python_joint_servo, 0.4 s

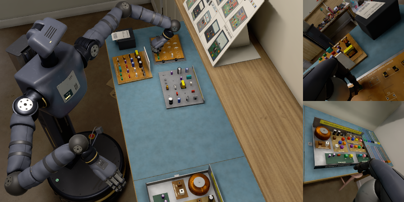R joints 68 57 -47 113 -119 92 -136, 543 -278 224, 0 0 -100, 100 0 0, 96, tips 15 -12 123, 21 106 124, 4 106 125, -13 107 122, -28 104 102. L joints 5 96 -35 70 115 -101 -167, 239 639 39, 0 0 -100, 77 64 0, 0, tips 14 -41 123, 18 -52 125, 7 -44 68, -10 -41 61, -21 -40 55. Torso joints 635. Base. Camera 1069 -729 1486, -35 53 -77, 87 50 -6
right.servo_j([1.195, 1.001, -0.814, 1.980, -2.079, 1.603, -2.373])
right.gripper.move(0.096)
right.move_thumb(0.015, -0.012, 0.123)
right.move_index(0.021, 0.106, 0.124)
right.move_middle(0.004, 0.106, 0.125)
right.move_ring(-0.013, 0.107, 0.122)
right.move_little(-0.028, 0.104, 0.102)
left.servo_j([0.087, 1.675, -0.602, 1.222, 2.011, -1.765, -2.922])
left.gripper.move(0.000)
left.move_thumb(0.014, -0.041, 0.123)
left.move_index(0.018, -0.052, 0.125)
left.move_middle(0.007, -0.044, 0.068)
left.move_ring(-0.010, -0.041, 0.061)
left.move_little(-0.021, -0.040, 0.055)
torso.move(0.635)
base.move(0.000, 0.000, 0.000)

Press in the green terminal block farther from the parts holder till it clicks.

right.servo_j([1.206, 0.982, -0.822, 1.973, -2.088, 1.617, -2.369])
left.servo_j([0.091, 1.598, -0.568, 1.168, 1.940, -1.784, -2.931])
left.move_thumb(0.019, -0.074, 0.107)
left.move_index(0.024, -0.021, 0.107)
left.move_middle(0.007, -0.044, 0.066)
left.move_ring(-0.010, -0.042, 0.058)
left.move_little(-0.021, -0.041, 0.054)
torso.move(0.634)
